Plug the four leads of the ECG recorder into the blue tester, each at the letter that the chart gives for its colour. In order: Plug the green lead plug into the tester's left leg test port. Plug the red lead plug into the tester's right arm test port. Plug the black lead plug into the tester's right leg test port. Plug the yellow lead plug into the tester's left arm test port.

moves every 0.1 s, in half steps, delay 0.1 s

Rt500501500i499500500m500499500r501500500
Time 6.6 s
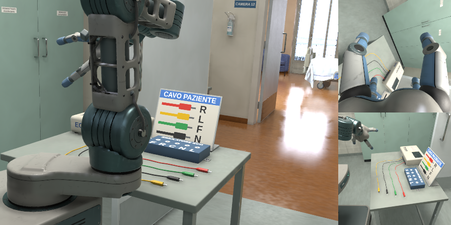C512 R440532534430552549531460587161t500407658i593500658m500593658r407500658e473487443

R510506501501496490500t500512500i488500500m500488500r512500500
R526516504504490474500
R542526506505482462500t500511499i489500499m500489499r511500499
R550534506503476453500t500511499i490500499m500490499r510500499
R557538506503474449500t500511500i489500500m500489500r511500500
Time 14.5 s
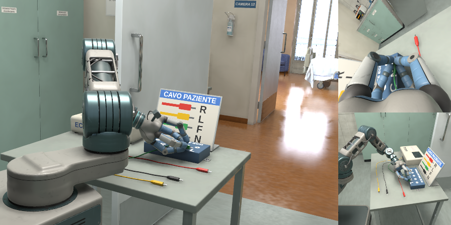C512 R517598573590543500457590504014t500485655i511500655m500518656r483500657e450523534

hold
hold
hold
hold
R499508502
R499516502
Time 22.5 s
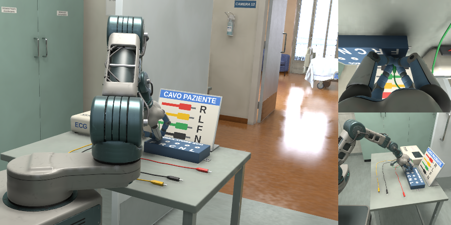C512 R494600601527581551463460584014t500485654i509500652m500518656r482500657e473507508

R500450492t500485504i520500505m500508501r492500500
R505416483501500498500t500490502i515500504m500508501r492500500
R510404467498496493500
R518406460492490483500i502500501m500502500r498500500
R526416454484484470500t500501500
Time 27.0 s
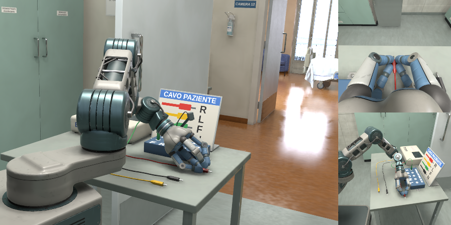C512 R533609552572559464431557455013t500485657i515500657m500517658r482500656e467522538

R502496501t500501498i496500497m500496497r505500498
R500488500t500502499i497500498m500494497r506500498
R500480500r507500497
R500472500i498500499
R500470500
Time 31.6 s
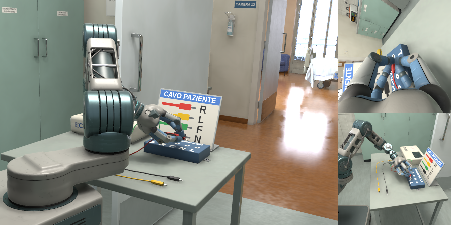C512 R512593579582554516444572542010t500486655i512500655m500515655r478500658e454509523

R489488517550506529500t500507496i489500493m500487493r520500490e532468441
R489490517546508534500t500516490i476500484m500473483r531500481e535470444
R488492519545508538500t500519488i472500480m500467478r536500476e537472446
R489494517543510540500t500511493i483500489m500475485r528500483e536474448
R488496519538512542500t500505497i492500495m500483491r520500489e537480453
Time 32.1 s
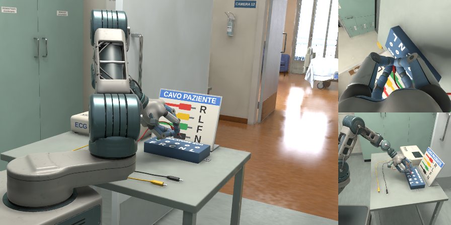C512 R509590584565565538433526570007t500489653i506500651m500516655r482500657e463502508

R489498522533514545500t500512493i482500488m500474483r530500481
R491498522530516548500t500516490i477500483m500469478r535500476
R491502524527518550500m500468478
R491504524523518549500t500516490i478500484m500469479
R491508524516518546500i478500484m500469479
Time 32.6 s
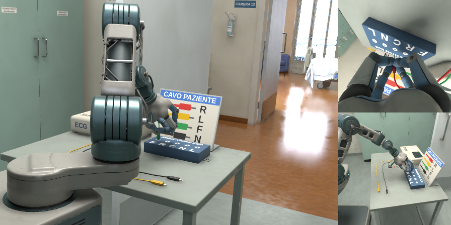C512 R505590591541576550445477580007t500489653i506500651m500515655r482500657e473499501

R493510523509516540500
R496518522506512529500
R497524518504508516500
R499516512502502507500
R499506504
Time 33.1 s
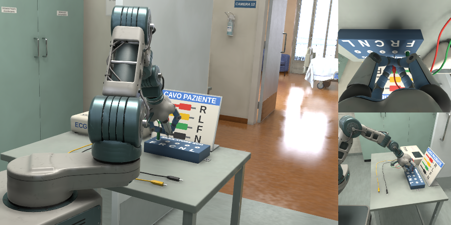C512 R502595596526582552464459584007t500489653i506500651m500515655r482500657e477501504

R501500498500500500500
hold
hold
hold
R500504500
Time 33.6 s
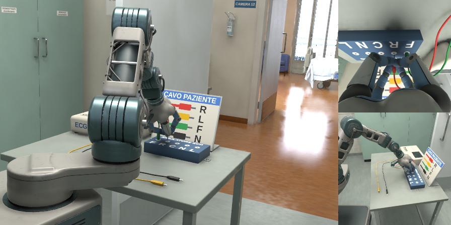C512 R502595596526582552464458584007t500489653i506500651m500515655r482500657e477501504

R502508501499500498500
R502510501
R500510500
R500510500
R500510500
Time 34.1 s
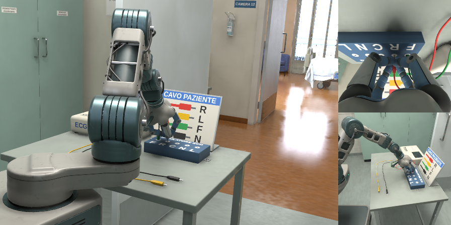C512 R503597597527582551464459584007t500489653i506500651m500515655r482500657e477502505

hold
Rt500514492i481500487m500472482r532500480
Rt500508496i489500493m500479489r524500487
Rt500502499i497500498m500487494r515500492
Rt500496502i506500502m500496499r506500497
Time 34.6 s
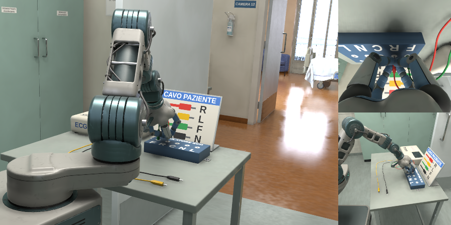C512 R503598597527581552464459584009t500488654i507500652m500516656r481500657e477502506

Rt500494502i508500503m500498499r504500498
R500506500m500498499
R501510498t500502499i498500499m500491496r511500495
R501516498t500513494i483500490m500478488r525500487
R499520498t500521488i471500480m500467478r536500477
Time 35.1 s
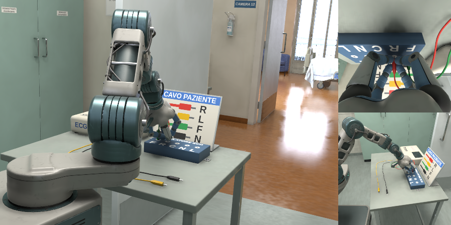C512 R503598597527581552464459583011t500487654i509500652m500517656r481500657e477503506

R499522498t500517489m500467478r535500476
R499524496t500510494i485500490m500475485r528500483
R499526496t500505497i493500496m500483491r520500489
R499526496t500512493i484500489m500473483r530500482
Rt500516490i478500484m500468478r535500476
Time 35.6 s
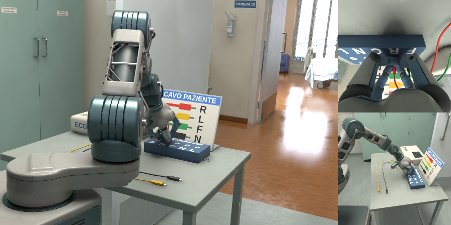C512 R502600596527581553464458583008t500488654i506500651m500516656r481500657e477504507

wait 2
Rt500516490
Rt500517490
R501506498
R500496500
R500496500
R500496500
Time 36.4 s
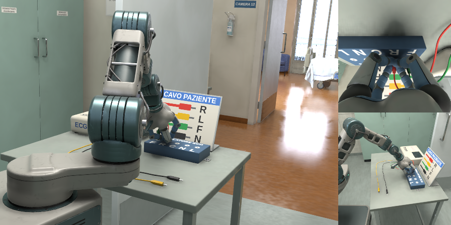C512 R503600596527581551464459584007t500489654i505500651m500515655r482500657e477503507

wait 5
R500500500
hold
hold
hold
Rt500516490m500469479r534500477
Rt500512493i486500490m500475485r528500483
R499496498t500499499i503500500m500492495r511500494
R499476483t500487503i519500506m500508501r495500500
R496450465499498498500t500486504i520500507m500511502r493500501
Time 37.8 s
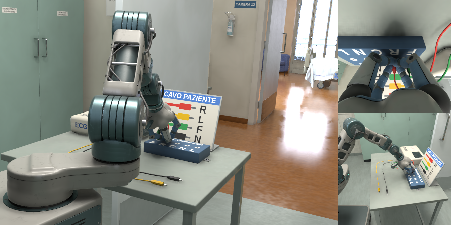C512 R502600596527582551464459584011t500487654i507500651m500517656r480500657e477502505

R496440444494490484500t500489503i516500505m500510501r492500500
R500458431486482469500i508500502m500506501r495500501
R501476434478478460500m500501500r498500500
R502484438473476457500
R502490444467476455500
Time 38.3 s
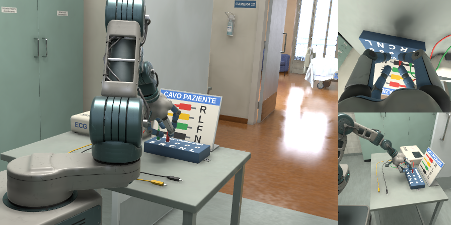C512 R503588580539579547445479581034t500474658i525500657m500527657r473500657e472494492

R503494449464478458500t500502500i498500500m500497500r503500500
R502498451461478461500t500504499i494500498m500494498r506500498
R504498451459480463500t500502500i498500500m500498500r503500500
R503500455454480466500t500505498i493500497m500493497r507500497
R502504457451480469500t500500501i501500501m500501501r499500501
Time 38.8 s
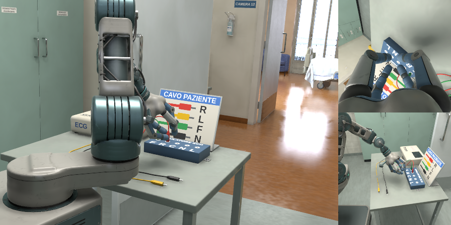C512 R504586566559575532429528565027t500477657i522500657m500523657r478500657e465493494

R504506457450482473500
R504506457449484476500t500498501
R504506457447484482500
R506506458444486485500
R506508458443486487500
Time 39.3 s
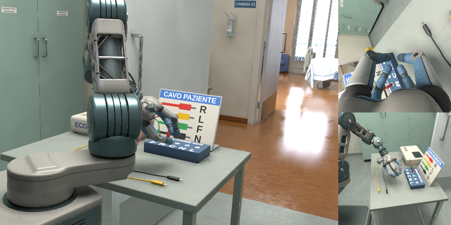C512 R506588554571570508431566529027t500477658i523500657m500523657r477500657e459496503

R503510461444486492500
R506512460444488498500
R506516458443490502500
R506520458444490506500
R506522458447490509500
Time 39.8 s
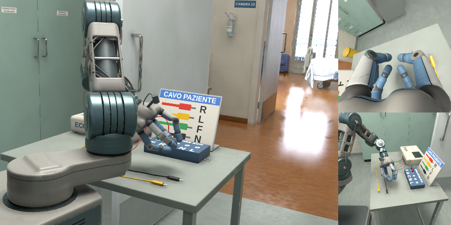C512 R508591542574564481433572482028t500477658i523500657m500523657r477500657e455500513

R508528459453492511500e504528528
R507534461464494510500e505526524
R505538470479496506500e503522520
R501538482
R501526490499500502500
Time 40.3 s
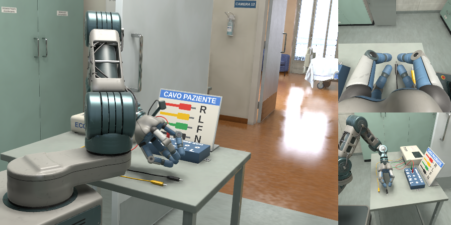C512 R509600532571561465430557456028t500477658i523500657m500523657r477500657e456506520

hold
hold
hold
R501512502
R501526504498498499500
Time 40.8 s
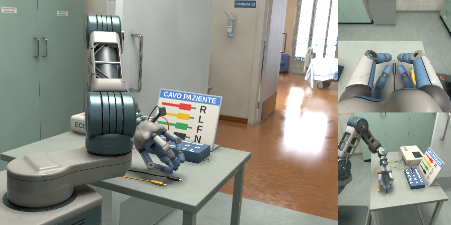C512 R509602531571561465430556457028t500477658i523500657m500523657r477500657e456507520

R499530504
R498526501
R500518500502500501500
R500514500t500505500i495500500m500495500r505500500
R500510500
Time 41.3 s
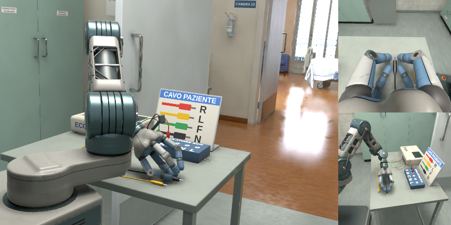C512 R509609532571561465430556456027t500477658i523500657m500523657r477500657e455511524

R500508500t500505500i495500500
R500510500t500505500i495500500m500496501r498500501
Ri496500500
R502508501t500502499i496500498m500497499r503500499
R502504501t500503497i495500496m500495496r507500497
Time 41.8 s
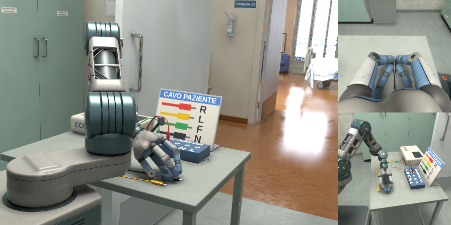C512 R509609531571561465430557456013t500485658i516500657m500517658r482500657e455511524

R502500501
R502496499t500500499i499500499m500496498r505500498
R501488498t500499500i499500500m500494498r506500498
R500480500t500500501i499500500m500494497r506500497
R500474500t500501500r507500497
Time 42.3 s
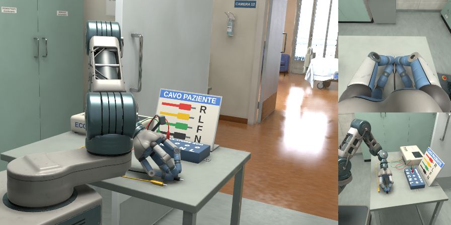C512 R509608531571561465430556456013t500486655i512500655m500518657r482500657e455510523

R500470500
R500480500
hold
R500500500
hold
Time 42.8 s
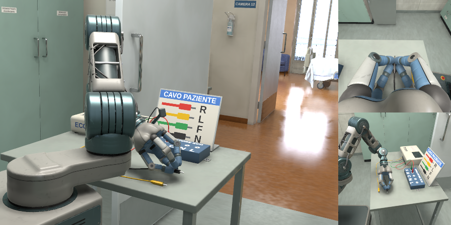C512 R509603531571561465430556456012t500487655i512500654m500518657r482500657e455507521

hold
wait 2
R503484518506500495500
R506468537514500489500
R508468552522502482500
R509478563530502476500
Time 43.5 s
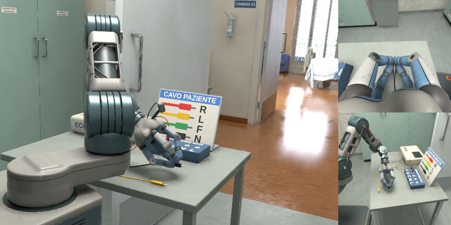C512 R510598539575559470434565462012t500487655i512500654m500518657r482500657e454507522

R511486568536500475500
R511490570538498476500
R511494568540498478500
R512498572541496481500
R514502573538496484500
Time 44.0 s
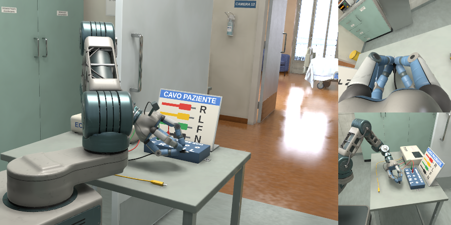C512 R513595558586549490450586490012t500487655i512500654m500518657r482500657e450513528

R514506571533496487500e497536524
R515514563523496492500e504540522
R514520550512498495500
R510522530505498497500
R503520511
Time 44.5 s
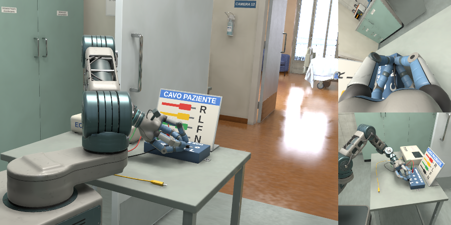C512 R517599574590544500456590505012t500487655i512500654m500518657r482500657e450522535

R501518502
R503518503
R503520505
R503524505
R503526505m500497499
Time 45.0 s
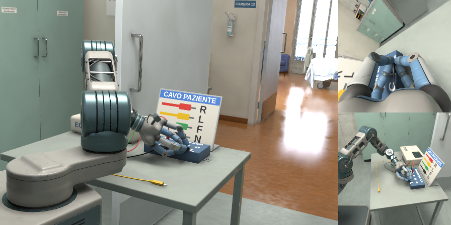C512 R517601574590543501457590507008t500487655i512500654m500514654r479500658e450525537

R502526507
R502524507
hold
hold
hold
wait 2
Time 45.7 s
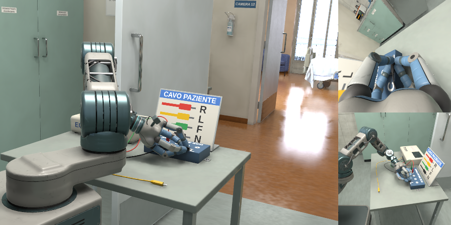C512 R517603574591543501458590507005t500487655i512500655m500511653r477500659e450526537

R503510503t500502499i496500498m500498500r515500494
R502498501498498506500t500509494i485500491m500487493r526500486
R500474500507498506500t500517489i474500482m500477485r537500476
R500454500517500507500t500514491i477500483r536500477
R501454502534500512500t500507497i486500491m500485492r527500485
R503468505549500517500t500501500i495500497m500495498r519500491
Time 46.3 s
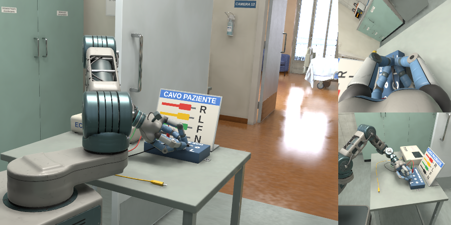C512 R517596575588547506453587515000t500491653i509500653m500510653r478500658e453516529

R505478506554502522500t500494503i504500502m500504502r509500496
R502482507553504526500t500493502i505500502m500505502r508500497
R503486509550506529500t500495502r508500497
R503490509549506531500t500502499i497500498m500495498r513500494
R505492510548508535500t500512494i483500490m500479489r525500486
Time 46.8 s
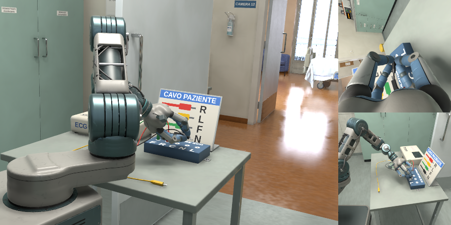C512 R518591578577558529437557553015t500484656i514500655m500518656r480500658e463505513

R506492508545510538500t500520488i471500480m500467478r536500476e544476436
R505494510540512541500i475500482m500468478r535500476
R505496510537512544500t500509494i485500489m500475485r528500482
R507498512534514548500t500503498i494500496m500484491r520500489
R509498511531516549500t500504498
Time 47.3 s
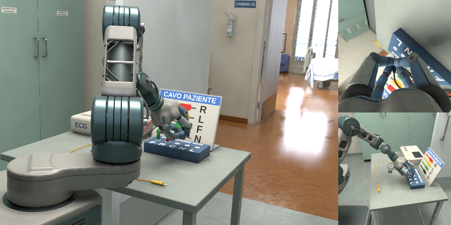C512 R518590581557568546433506574007t500489653i507500652m500516656r481500657e474499498

R509500513527518550500t500513492i481500486m500472481r532500479
R508504515523520550500t500515490i478500483m500468478r535500476
R508506515516520546500i478500484
R508512515511516541500t500515491
R508520515506512529500
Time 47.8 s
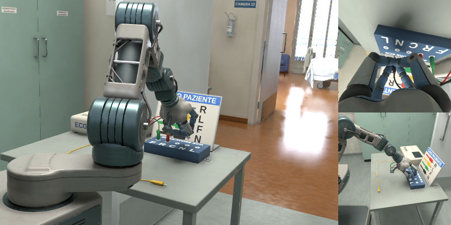C512 R519591585533578553455464582007t500490653i506500651m500515655r481500657e483499494

R507524512503508518500
R502516509
R501506502501500502500
hold
hold
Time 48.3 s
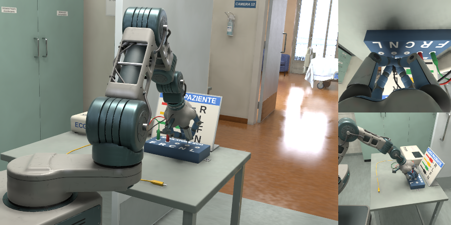C512 R520595587526580553464457583007t500490653i506500651m500515655r481500657e486501496

hold
hold
R498504499498500499500
R498508501499500498500
R499510502
R500512500
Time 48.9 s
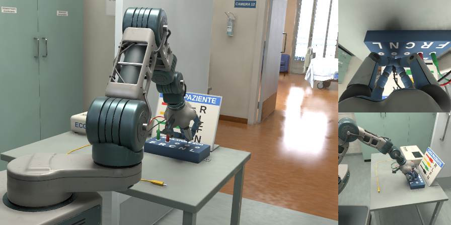C512 R520596587527580553463458583007t500490653i506500651m500515655r481500657e486502497

R501512498
R500510500
hold
R500506500
hold
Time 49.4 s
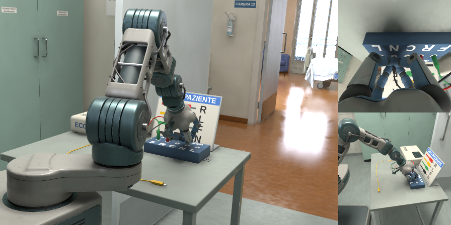C512 R520598587527580553463457583007t500490653i506500651m500515655r481500657e486502498

hold
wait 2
R501510498
R499516498
R499522498
R499522498
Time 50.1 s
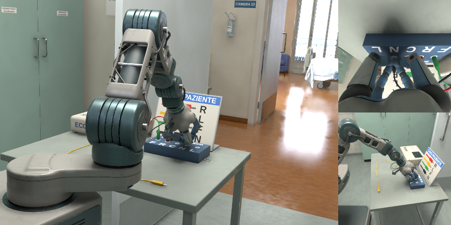C512 R520599587528580554463457582007t500490653i506500651m500515655r481500657e486503498

R499526498
R499528498
R497528495
Rm500470479
R499520498
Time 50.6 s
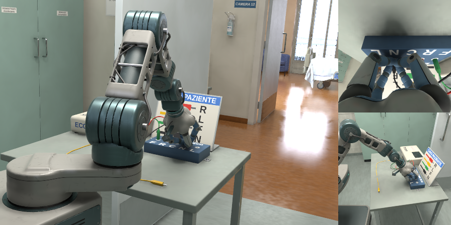C512 R520600587528579555463456582007t500490653i506500651m500515655r481500657e486503499

hold
hold
R498508499
R500496500
R500496500
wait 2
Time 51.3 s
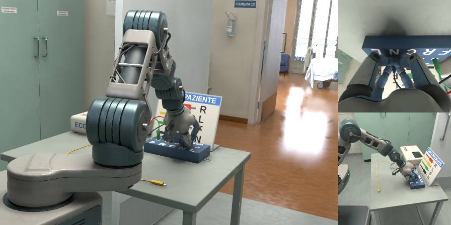C512 R520600587527580553463458583007t500490653i506500651m500515655r481500657e486503499

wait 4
Rt500510494i485500490m500476485r528500482
R499494498t500498501i502500501m500493496r511500494
R494474484t500486504i517500506m500508502r495500500
R485452466499498496500t500485504i519500506m500511502r493500500
R477442445494492484500t500489503m500511502r493500500
R472458433486484471500m500507501r495500501
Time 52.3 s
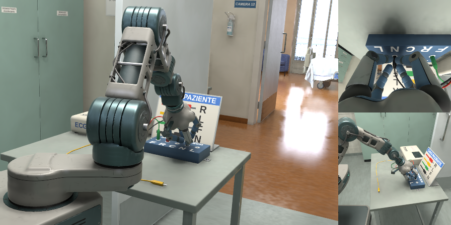C512 R518593582529580553461459582028t500476657i521500656m500523657r477500657e483497490

R474474434476478460500m500502500r498500500
R475484436471476456500m500499500
R477492443467476457500
R478494448464478458500t500502500i498500500m500497500r503500500e467498499
R479496450462478460500t500504499i494500498m500494498r506500498e469504505
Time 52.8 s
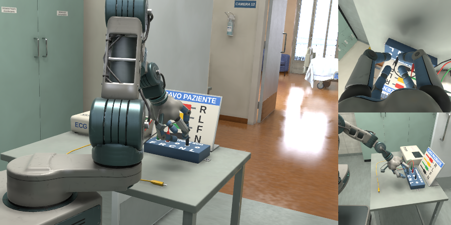C512 R512587565548577543435497576033t500474658i526500657m500526658r474500657e473492483

R481500451457480462500t500502500i498500500m500498500r503500500
R480502454454480466500t500504499i494500498m500493498r505500498
R480504456451480469500t500499500i501500501m500501501r499500501
R482504455449482475500
R483506458447484476500m500503501
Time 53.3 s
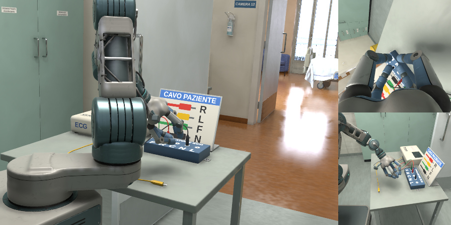C512 R507586552565572525429546553025t500478657i521500657m500521657r478500656e465493488

R483508458446484480500
R483508458444484485500
R483510458443486489500
R483510458442486493500
R483512458440486497500
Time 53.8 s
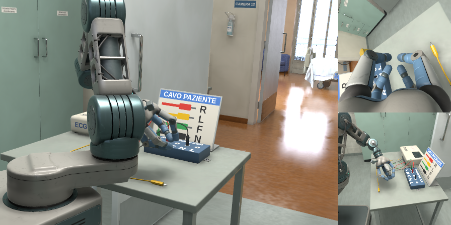C512 R503588540573568499433573510028t500476657i523500658m500523658r477500657e458495498

R485514458442488499500
R485520458444490504500
R483522458445490509500
R486528456453492511500
R487536459464494510500
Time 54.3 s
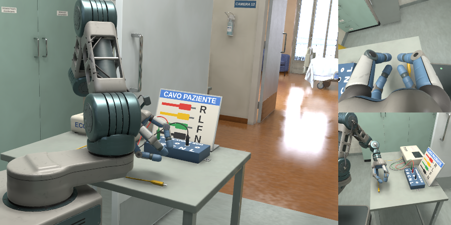C512 R499593527573563473432564464028t500476657i523500658m500523658r477500657e452499508

R490540470479498508500
R493538481491500503500
R497524491
R499508498
R500502500
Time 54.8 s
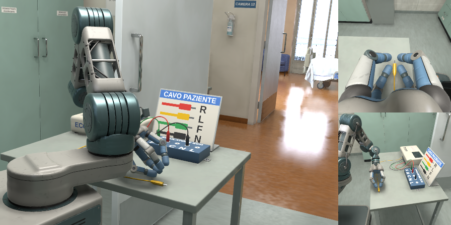C512 R497601521571561465430556455028t500476657i523500658m500524658r477500657e450503512

hold
hold
R500512500502502501500
R499528502
R501530502502502501500e501524511
R500526500e500518506
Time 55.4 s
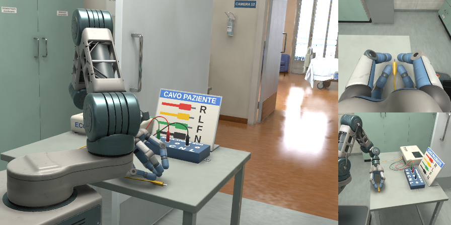C512 R497605521571561465430556456028t500476657i523500658m500524658r477500657e450506514

R501520498
R499514502t500504500i495500500m500495500r504500500
R500510500t500509500r505500500
R500510500t500504501i495500500m500496501
R500510500t500505500i495500500m500497501r497500501
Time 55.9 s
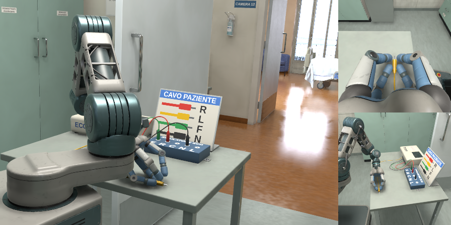C512 R497609521571562465430556456018t500482657i519500658m500518657r481500657e449508516

R502512501t500501499i498500499m500499500r501500500
R502510501t500504498i495500497m500496498r505500498
R502506501t500504498i494500497m500495497r506500498
R502502499i495500497
R502498499t500500499i499500499m500496498r504500498
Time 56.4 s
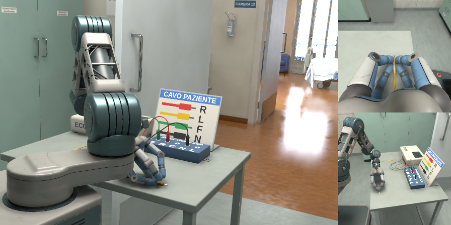C512 R497609521570562465429556457012t500486656i513500655m500517657r482500656e449508515

R502490499t500500499i499500500m500495498r505500498
R501482498i499500499m500494497r506500497
R498472499t500501500
R500468500i499500499
R502480501
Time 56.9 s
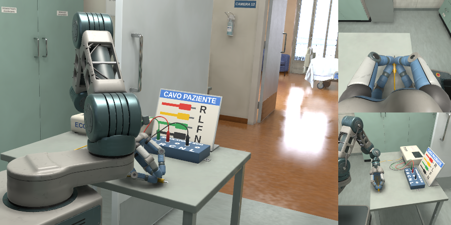C512 R497605521570562466429556456012t500487655i512500654m500518657r482500657e450504512

R500494500
hold
hold
hold
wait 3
R508482521506500495500
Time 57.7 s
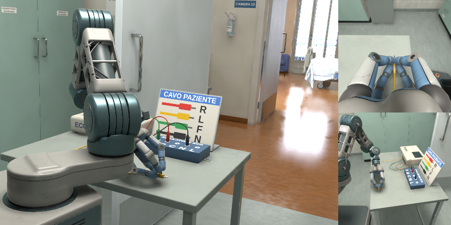C512 R497603521570562465429556456012t500487655i512500654m500518657r482500657e450504512

R517468547514500489500
R525470570522502482500
R530478582530502476500
R532484589537502473500
R532488589541500475500
